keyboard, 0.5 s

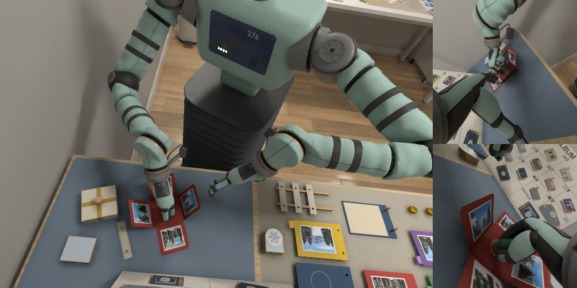R -46 712 288, 0 100 0, 29 0 -96, 20, tips 13 22 104, 18 55 105, 3 55 105. L 135 621 322, 10 99 3, 95 -10 28, 81, tips 13 31 89, 17 -110 90, 4 -111 91. Base. Camera 1528, 10 80 59, 99 -13 0

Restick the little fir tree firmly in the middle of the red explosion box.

R> d2 r8 s5 i13 j4 x15
